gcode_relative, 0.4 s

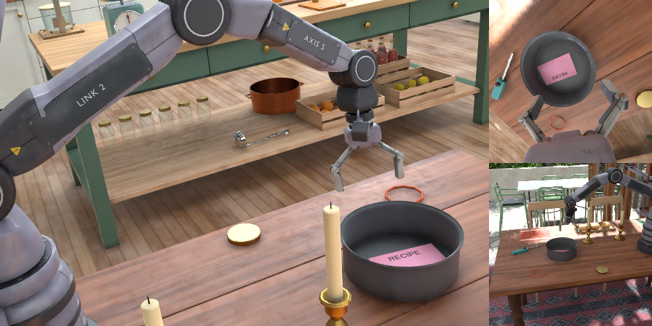R 578 -40 929, 2 -17 -98, -94 33 -8, 92. Camera 68 -736 1394, 34 84 -43, 90 -43 -11

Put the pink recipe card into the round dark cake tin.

M2
